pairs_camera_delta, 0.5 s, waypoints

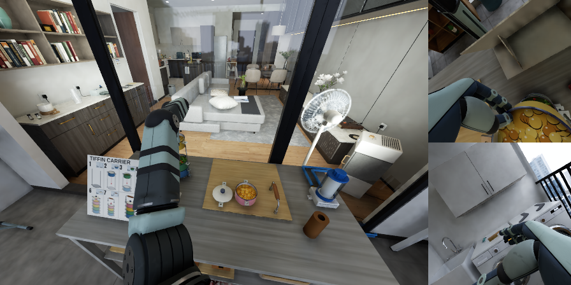R 535 543 -161, 70 -35 62, 71 31 -63, 81, tips 13 -10 103, 18 89 104, 3 90 105, -11 90 102. L -213 15 756, -12 43 90, -20 -89 40, 1, tips 12 -30 104, 20 -43 105, 6 -46 105, -9 -36 47. Base. Head 56 34. Camera 698, 0 -83 -56

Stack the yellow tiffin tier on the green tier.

R: position x=+0 y=+1 z=+0 rotation rx=+0.1 ry=+0.0 rz=+0.0 | L: position x=+1 y=+9 z=+7 rotation rx=-0.1 ry=-0.2 rz=-0.7 grip=-1 thumb thumb_x=+2 thumb_y=-10 thumb_z=-4 index index_x=-2 index_y=+8 index_z=-4 middle middle_x=+0 middle_y=+4 middle_z=-1 ring ring_x=+0 ring_y=+1 ring_z=+1 | base forward=+0 left=+0 turn_left=+0.0
